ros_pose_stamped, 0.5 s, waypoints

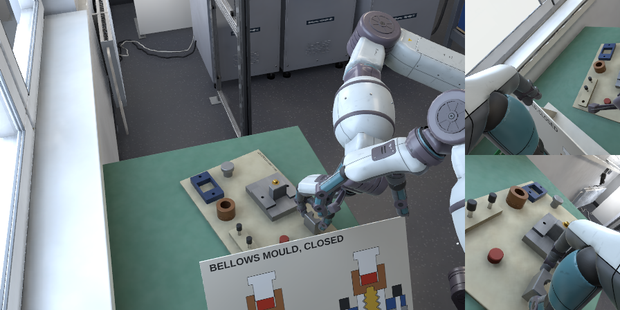R 677 45 49, -1 0 -100, 75 -66 0, 24, tips 21 25 153, 23 86 155, 9 54 90. L 602 273 344, 0 0 -100, -100 0 0, 119, tips 21 14 152, 30 -130 154, 6 -130 154. Camera 728 901 998, 13 -75 -65, -99 -14 -4
right_pose: {position: {x: 0.6767, y: 0.0453, z: 0.0486}, orientation: {x: -0.910, y: -0.414, z: 0.003, w: 0.000}}
right_gripper: {position: 0.0241}
right_thumb: {thumb_x: 0.0213, thumb_y: 0.0254, thumb_z: 0.1530}
right_index: {index_x: 0.0226, index_y: 0.0857, index_z: 0.1545}
right_middle: {middle_x: 0.0090, middle_y: 0.0541, middle_z: 0.0898}
left_pose: {position: {x: 0.6024, y: 0.2729, z: 0.3436}, orientation: {x: 0.707, y: -0.707, z: 0.000, w: 0.000}}
left_gripper: {position: 0.1190}
left_thumb: {thumb_x: 0.0215, thumb_y: 0.0136, thumb_z: 0.1519}
left_index: {index_x: 0.0299, index_y: -0.1296, index_z: 0.1536}
left_middle: {middle_x: 0.0058, middle_y: -0.1301, middle_z: 0.1545}

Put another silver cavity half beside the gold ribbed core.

right_pose: {position: {x: 0.6852, y: 0.0369, z: 0.0724}, orientation: {x: -0.931, y: -0.365, z: 0.004, w: 0.000}}
right_gripper: {position: 0.0085}
right_thumb: {thumb_x: 0.0223, thumb_y: 0.0433, thumb_z: 0.1502}
right_index: {index_x: 0.0255, index_y: 0.0686, index_z: 0.1505}
right_middle: {middle_x: 0.0091, middle_y: 0.0541, middle_z: 0.0835}
left_pose: {position: {x: 0.6023, y: 0.2728, z: 0.3435}, orientation: {x: 0.707, y: -0.707, z: 0.000, w: 0.000}}
